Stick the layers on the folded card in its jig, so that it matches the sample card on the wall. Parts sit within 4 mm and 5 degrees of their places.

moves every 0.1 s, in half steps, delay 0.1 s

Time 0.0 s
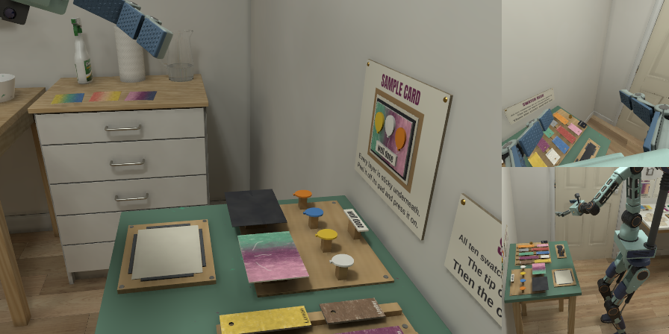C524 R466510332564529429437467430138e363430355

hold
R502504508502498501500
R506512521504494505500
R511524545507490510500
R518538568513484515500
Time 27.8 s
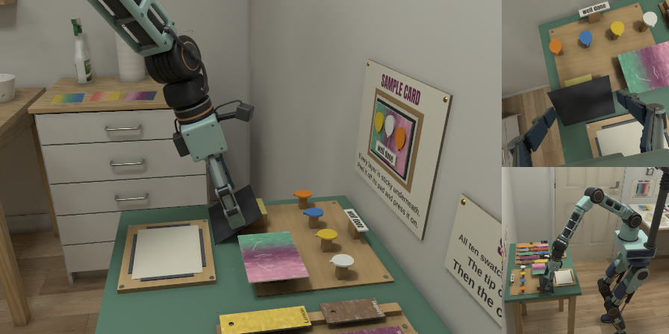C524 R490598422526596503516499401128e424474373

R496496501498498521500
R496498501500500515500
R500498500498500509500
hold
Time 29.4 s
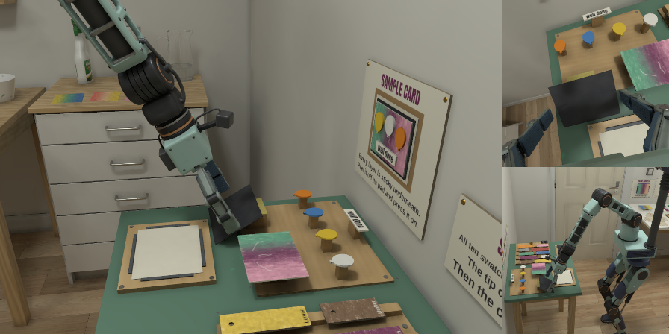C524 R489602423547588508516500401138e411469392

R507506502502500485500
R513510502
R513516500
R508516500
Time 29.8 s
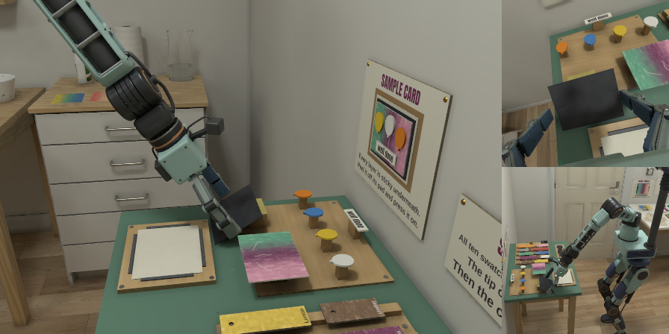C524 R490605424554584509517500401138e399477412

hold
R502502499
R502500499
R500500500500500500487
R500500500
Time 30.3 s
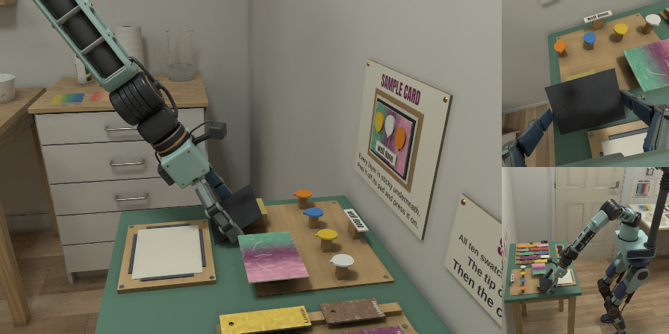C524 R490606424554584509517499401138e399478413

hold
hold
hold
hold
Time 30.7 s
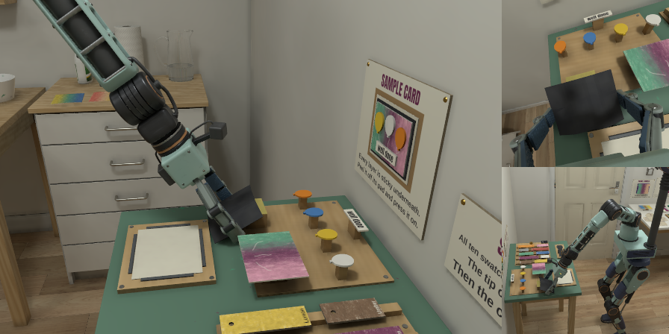C524 R490606424554584509517499401125e399478413

hold
hold
hold
hold
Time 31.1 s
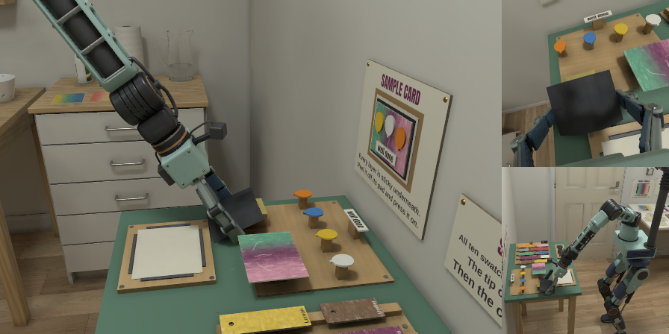C524 R490606424554584509517499401125e399478413

hold
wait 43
R502496499501500502500
R502496499499500504500
R504500499498500509500
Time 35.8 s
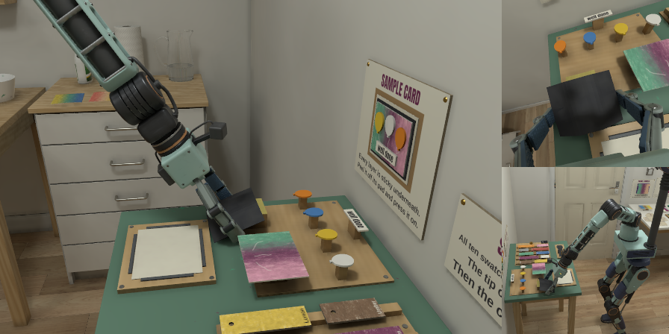C524 R491605424554584508517499401125e402476409

R513490502497500511500
R526480505498500515500
R530478504497500520500
R527486500499500523500
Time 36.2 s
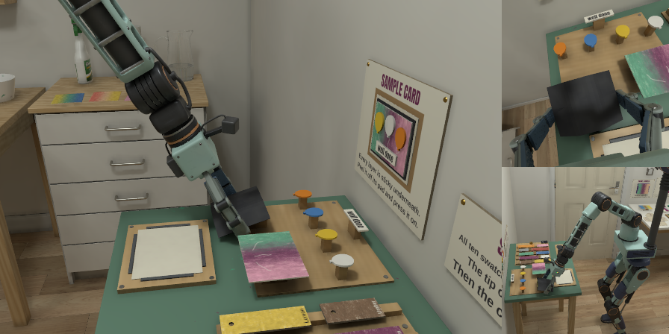C524 R493604424547588506516498401125e415473392

R521494502498500528500
R517498501498500528500
R513504500499498525500
R505506503499498519500
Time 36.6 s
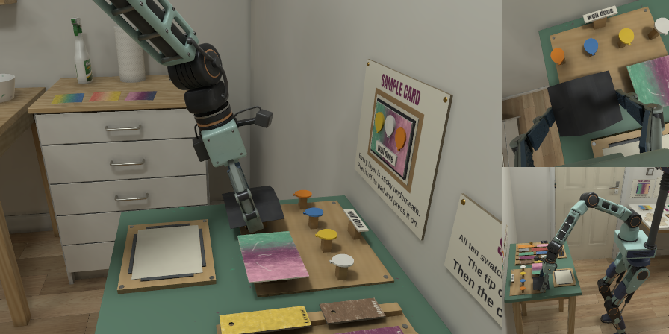C524 R499602424527596503516499401125e430484371

R501506502498500513513
R498504501498500507500
R498502501501500502500
hold
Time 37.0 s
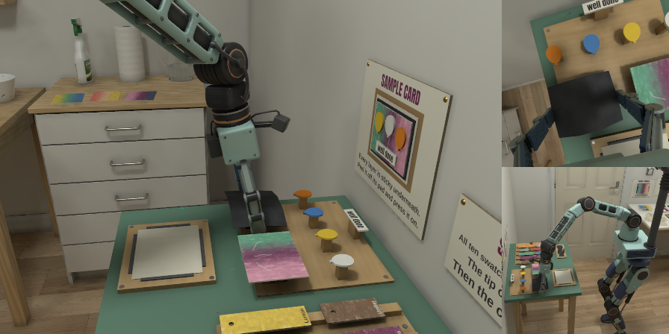C524 R499603424518598502516499401135e432488371

hold
R502494501
R502482499
R500472500
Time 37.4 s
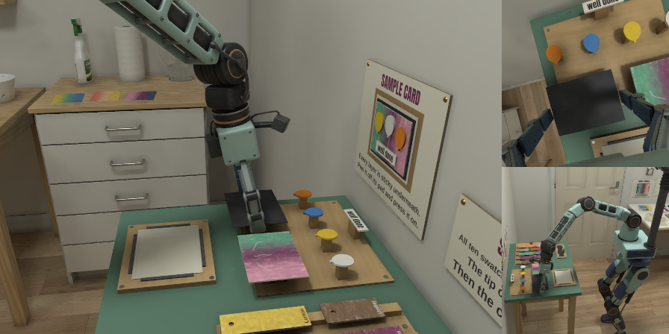C524 R499602424518598503516500401138e431487370

R500472500
R500480500
R500490500
hold
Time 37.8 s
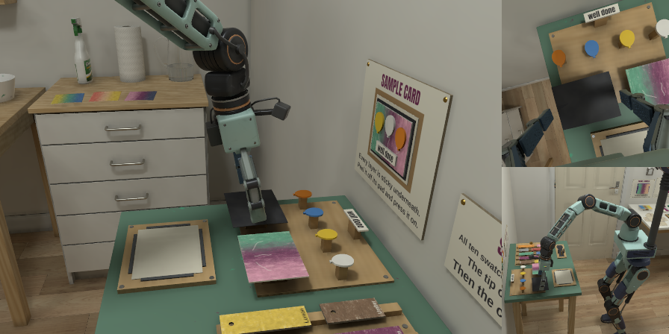C524 R499597424518598503516500401138e431485370

hold
hold
R504496499495500510500
R506490500491500519500
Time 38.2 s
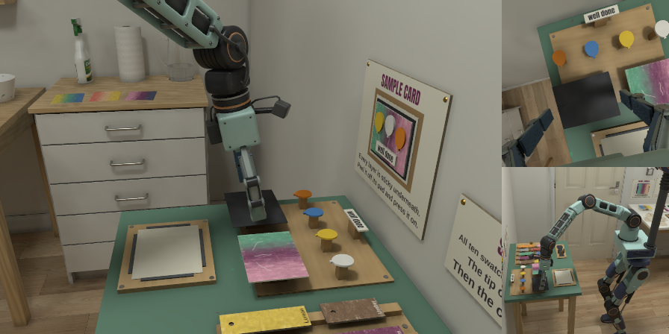C524 R499596424516599501516499401138e431486370

R507492502488500524500
R504492501490504522488
R502496499495534512500
R499498498498568501477
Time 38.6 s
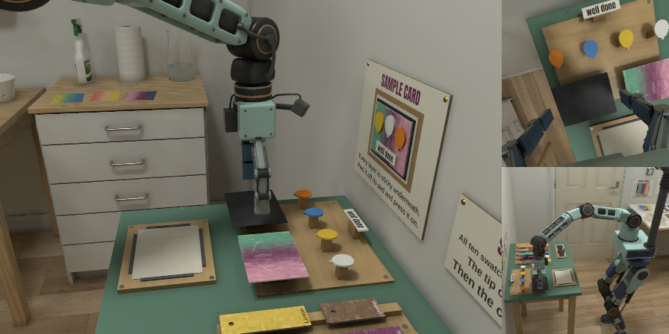C524 R500595424501600495507495400130e433498377

R500500500501590496500
R501500502501598496490
R502500499501606496500
R500500500501606496500
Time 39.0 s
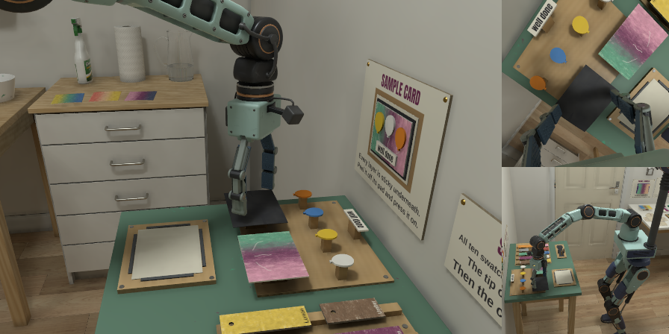C524 R500595424500600495446496416108e432498379

R500500500501600496500
R499500498499588496500
R500500500499564496500
R500500500499538498500
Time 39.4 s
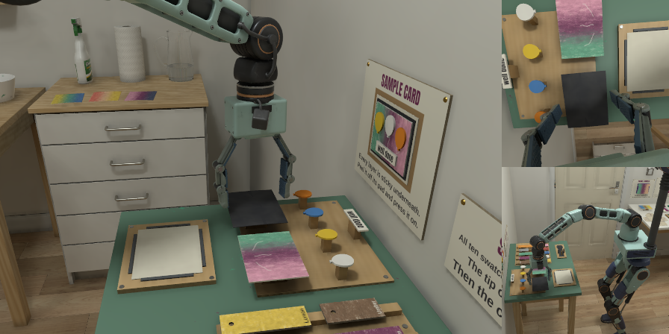C524 R500595424501600495404499471108e431496381

R500500500500518500500
hold
R500500500
hold
hold
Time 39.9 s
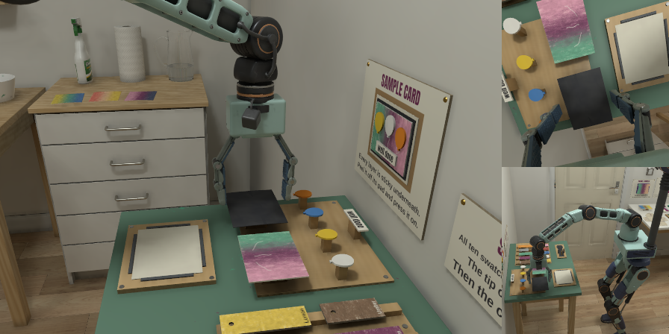C524 R500595424501600495402500482108e430496382

R500506500
R499514502502500499500
R499518502
R498516501
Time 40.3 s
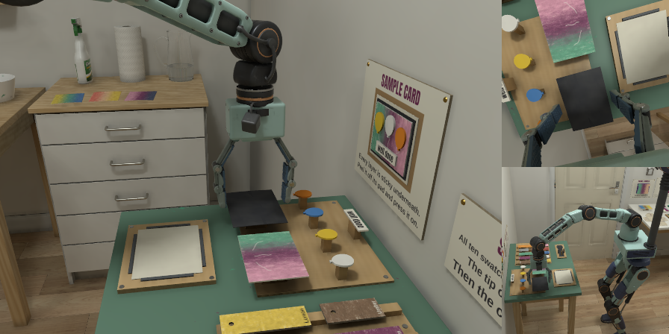C524 R500596424501600495402500482108e431497382

R500510500
R500506500
hold
R500500500500500500487
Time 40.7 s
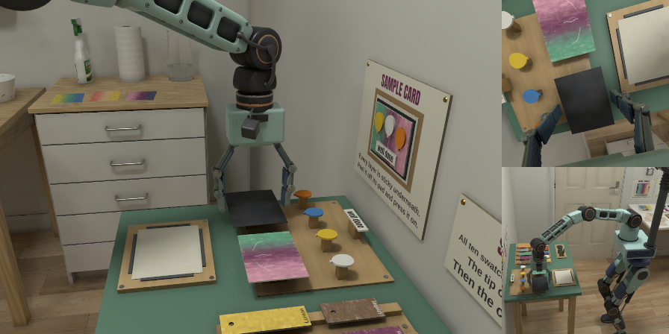C524 R500599424501600495402500482108e431498382

hold
hold
hold
hold
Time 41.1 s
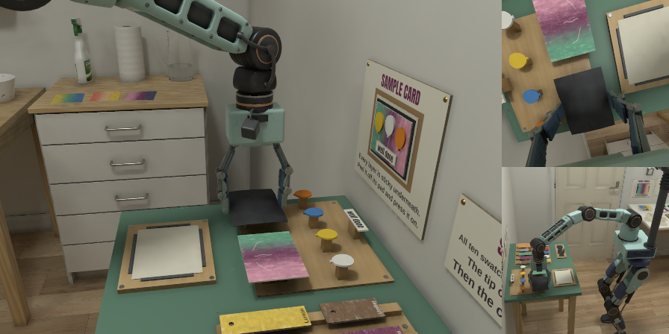C524 R500598424501600495402500482095e431498382

hold
hold
hold
hold
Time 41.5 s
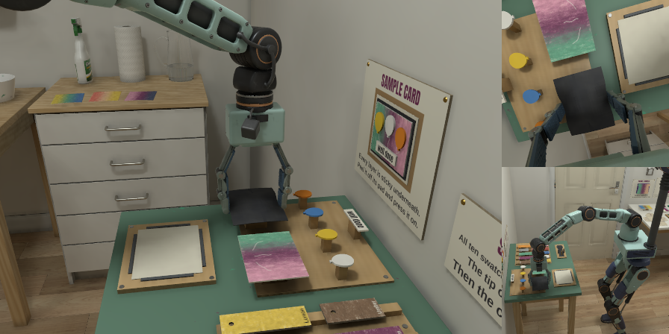C524 R500598424501600495402500482095e431498382

hold
R500498500
R500496500498500499500
R500492500
R498490501
R500488500
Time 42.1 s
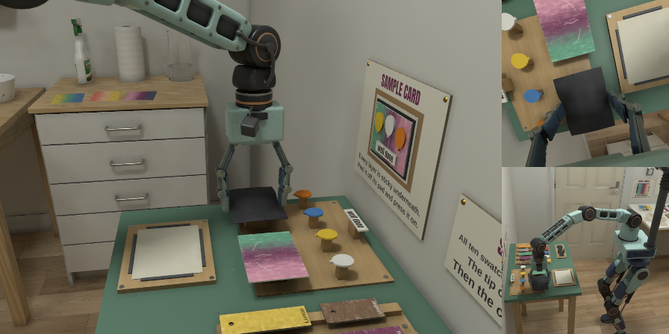C524 R500597425501600494402500482095e430497383

R500490500
R500492500
R500494500
R500496500
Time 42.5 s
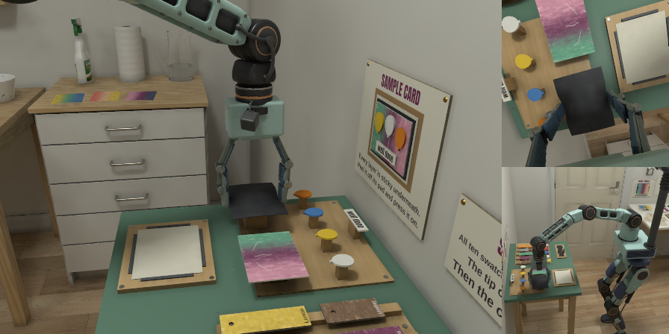C524 R500595424501600494402500482095e430496382

hold
hold
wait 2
R493500496501500502500
R484500488
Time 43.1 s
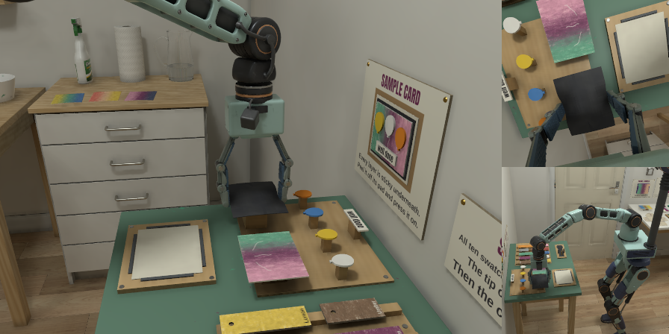C524 R500595424501600494402500482095e430495382

R473498479
R460498472502500499500
R448498465
R442498459500502500500
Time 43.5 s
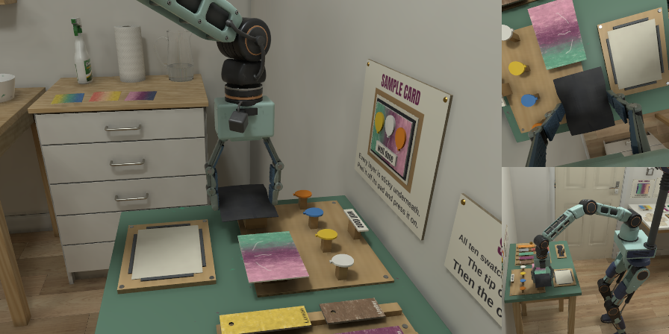C524 R493595419501600495402500482095e428483376

R439500456
R439502456e481448466
R441504455
R440508459
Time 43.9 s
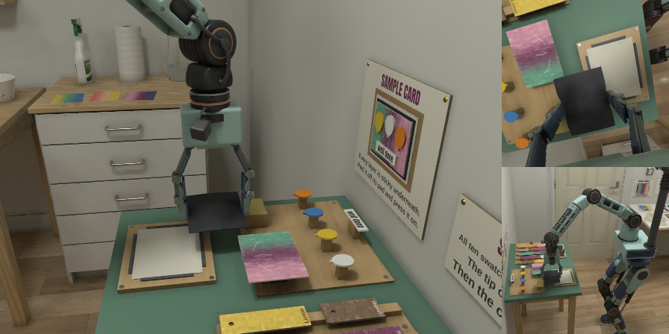C524 R481595411502600495401501483095e424473371

R442514461499502502500
R447518464
R460520470
R468518478
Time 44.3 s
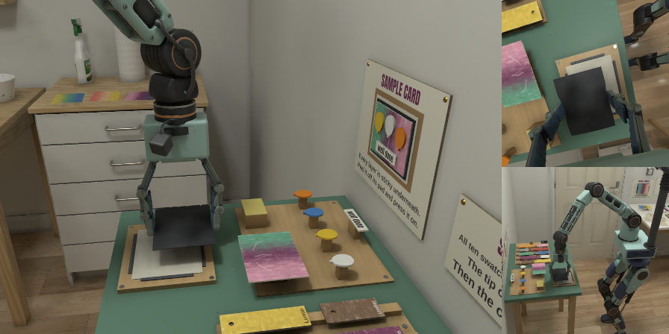C524 R469598403501600495401500484095e420465367

R479512485
R489506493
R497504497
hold
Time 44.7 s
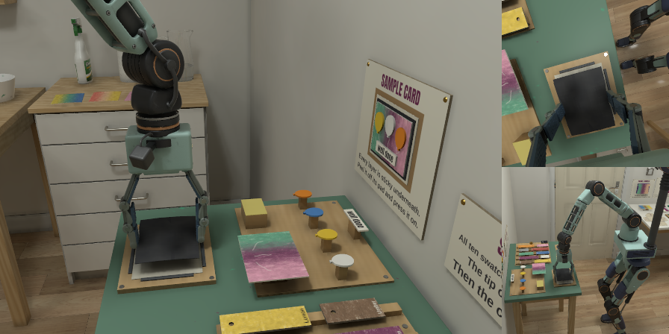C524 R464600399501600495401500484095e419464366

hold
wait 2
R499500498
hold
R500500500
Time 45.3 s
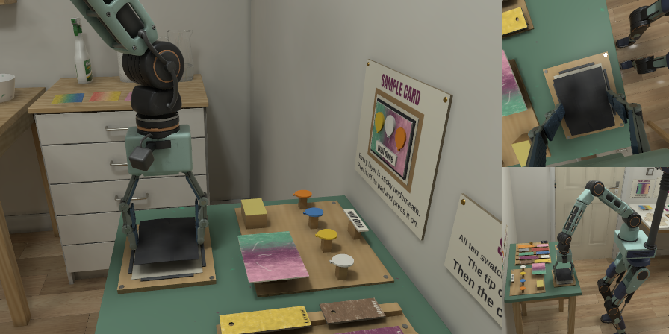C524 R463601399500600495401500484095e419464366

hold
hold
R500504500
R499508498
R499510498
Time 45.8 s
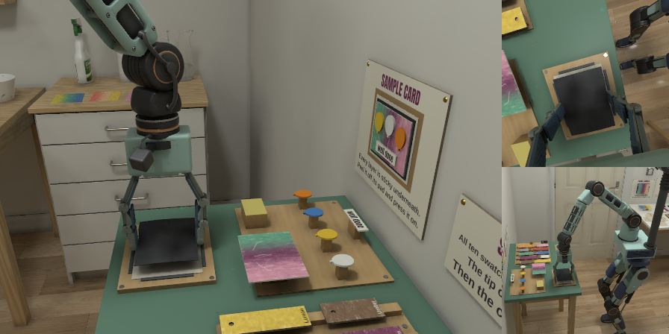C524 R463601399500600495401500484095e419464366

R500510500
R500508500
R500504500
R500502500
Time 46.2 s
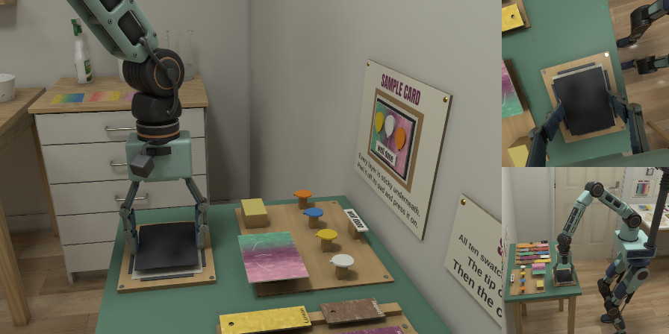C524 R463603399501600495401500484095e420465367

R500502500500500500512
hold
hold
hold
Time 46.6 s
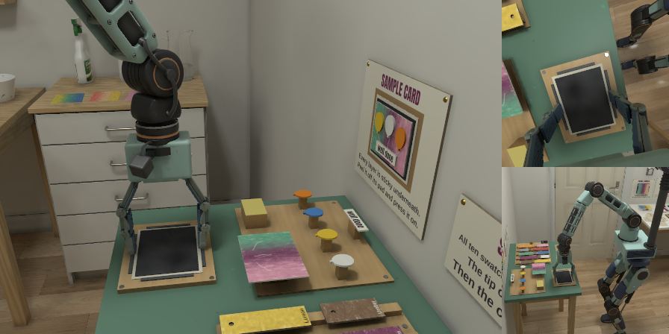C524 R463603399501600495401500484107e420465367

hold
R500494500
R500486500
R500482500
R500482500500494500483
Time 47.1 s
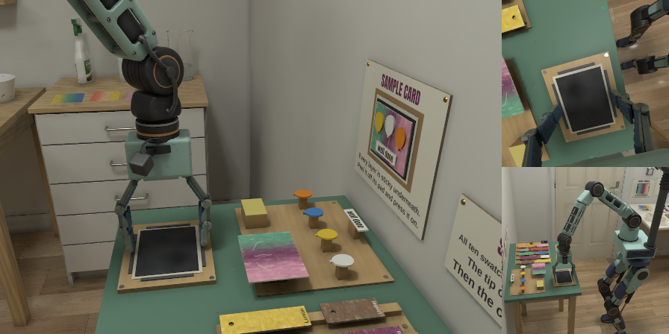C524 R463601399501600495401500484107e419464366

R500488500499462502500
R500496500499426504465
R502500499499404504500
R502502499501396504467
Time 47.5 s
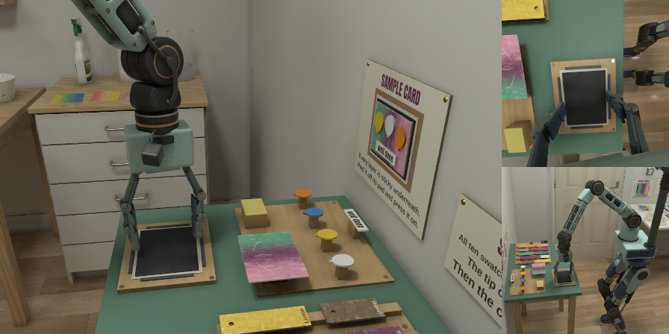C524 R463599399500600495414498448076e421464361

R498500501499394504500
R500500500499392504500
R500500500499394504500
R502500499501404502500
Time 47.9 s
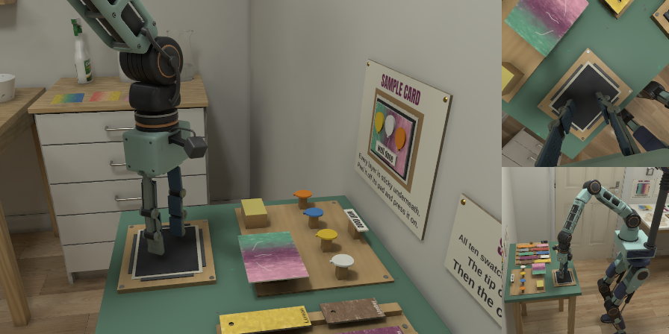C524 R463599399501600494469495405050e423467356

R502500499503440489500
R502502499507478473500
R498500501508496464500
R498500501509500466500
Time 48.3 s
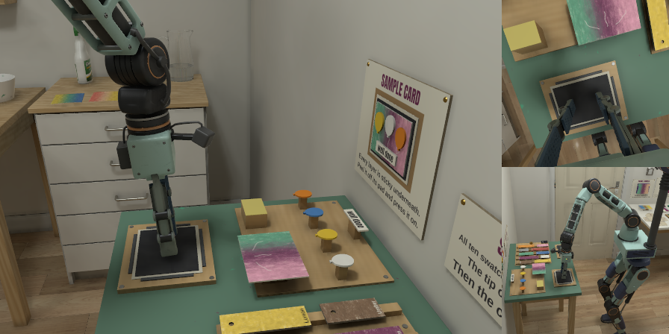C524 R464600398515599498516496401050e419461356

R501502502508500472500
R502502499506500479500e459478573
R498500499504500484500
R497500497504502484500
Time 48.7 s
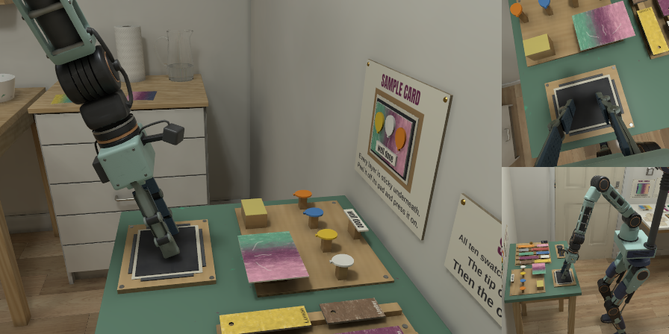C524 R464600398534594504516498401050e410455371

R497504497504502484500
R502504499504500484500
R503500503505500488500
hold
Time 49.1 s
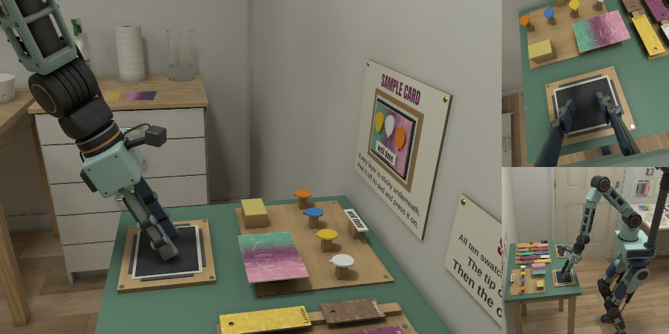C524 R464600398545589506516499401050e413457365

R502498501501500498500
hold
hold
R500506500
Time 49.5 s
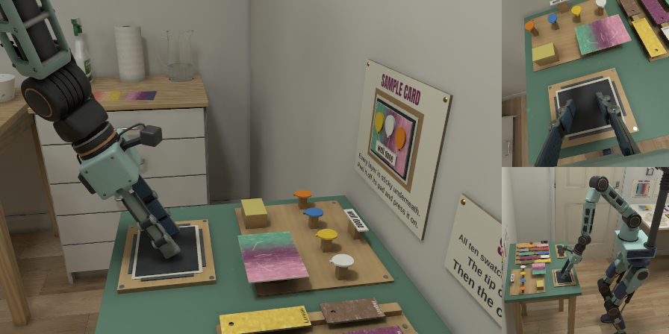C524 R464600399546588507515500401050e414457365

R500510500
R500510500
R500510500
hold
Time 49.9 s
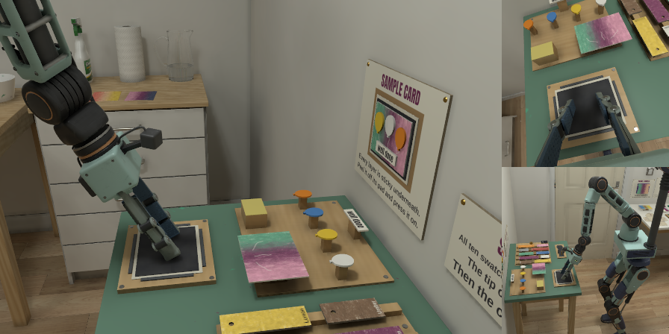C524 R464601399547588507516500401050e415458365

hold
R500496500
R500480500e478480509
R510454497
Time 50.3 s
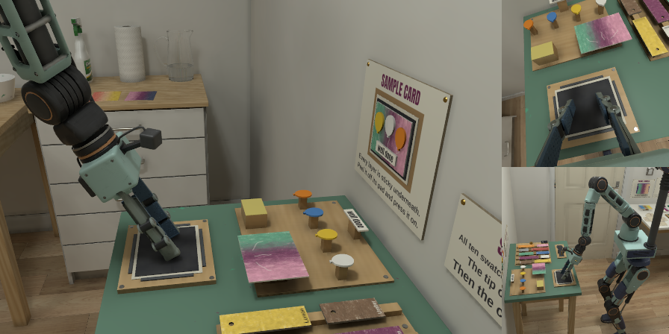C524 R464600399546588507515500401050e413457365

R519436494500500500518
R540444488
R562464484500500500538
R581486478
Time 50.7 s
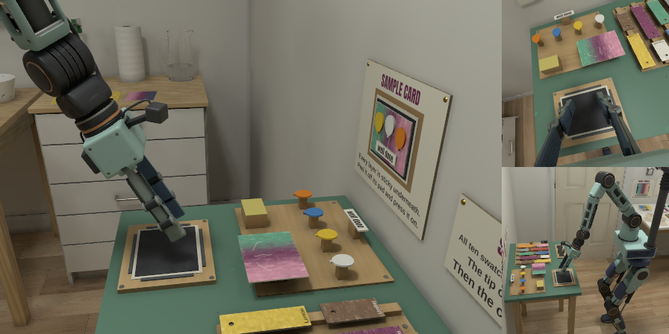C524 R470589396546588507515500401062e404450368

R590500473499500498540
R586506474e508534569
R585502477e504542584
R584502481499500498519e514548562
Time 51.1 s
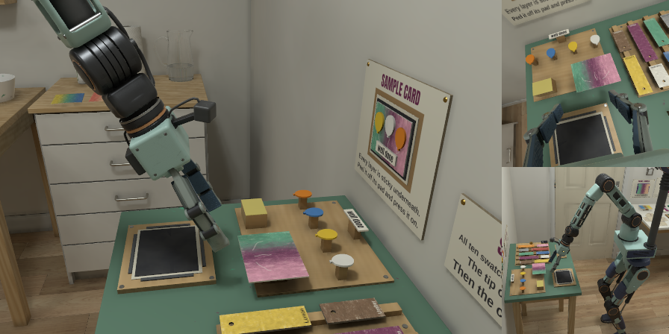C524 R487589391546588507515500401109e406454377

R587512476e533554534
R575520478499500498518e539550513
R552524485e535538498
R527524492e524524491
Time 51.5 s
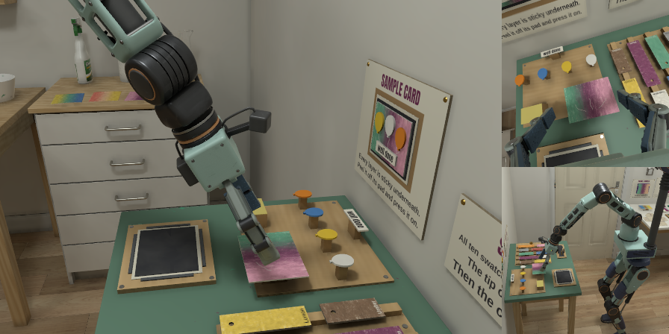C524 R506592386547588508516500401132e413467387

R512518497e514512492
R502510501e507504494
R500504500e503500495
Re501500498
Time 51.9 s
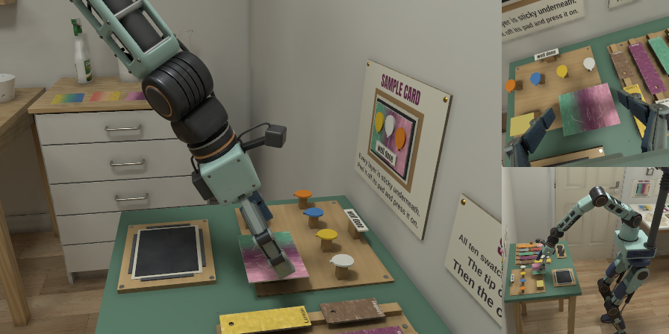C524 R508595386547588507516500401132e415469386

hold
hold
hold
R501508502499500498500
R501514502
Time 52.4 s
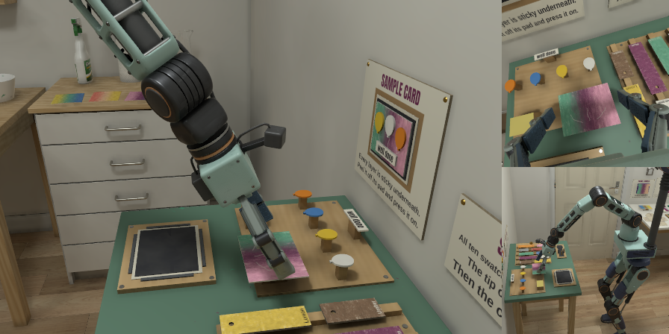C524 R508595386548588507516500401132e415469386

R498514501
R500508500501502498500
R500504500
R500500500500500500500
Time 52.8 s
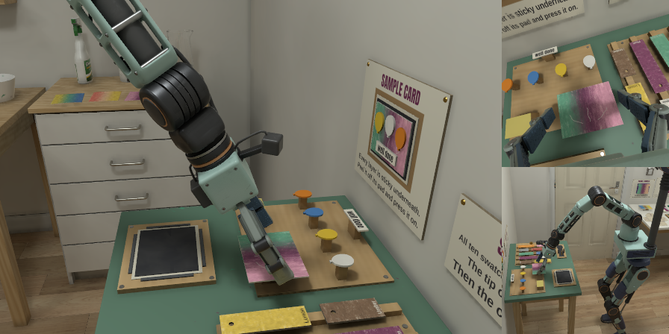C524 R508598386549587507515500401132e417470382

hold
R501500502500500500491
hold
hold
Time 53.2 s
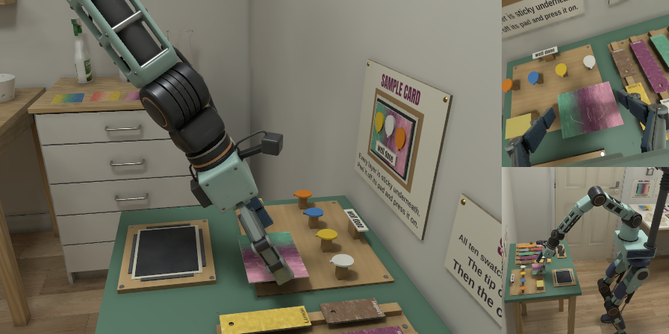C524 R508598386549587507515499401127e417470383

hold
R500500500500500500496
hold
R498498501
